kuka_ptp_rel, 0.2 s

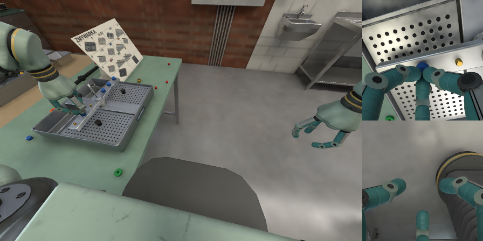R joints 110 70 -101 113 -119 115 34, 411 -382 102, 0 0 -100, -87 50 0, 48, tips 0 -32 147, 28 16 147, -28 16 147. L joints 63 84 -43 112 -140 142 -12, 348 482 120, 0 0 -100, 96 26 0, 4, tips 0 9 145, 9 -6 145, -9 -5 144. Torso joints 293. Base. Camera 98 15 472, 62 12 -78, 20 -98 0

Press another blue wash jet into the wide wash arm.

R: PTP_REL {A1 0.05, A2 0.14, A3 0.02, A4 0.19, A5 -0.02, A6 0.03, A7 0.05}
R: GRIP(48.4)
L: PTP_REL {A1 1.46, A2 -0.21, A3 -0.36, A4 -0.24, A5 -1.24, A6 2.08, A7 -1.50}
L: GRIP(15.4)
L: SET_thumb({thumb_x 0.0, thumb_y 10.3, thumb_z 2.1})
L: SET_index({index_x 10.4, index_y -5.6, index_z 2.6})
L: SET_middle({middle_x -9.6, middle_y -6.0, middle_z 2.7})
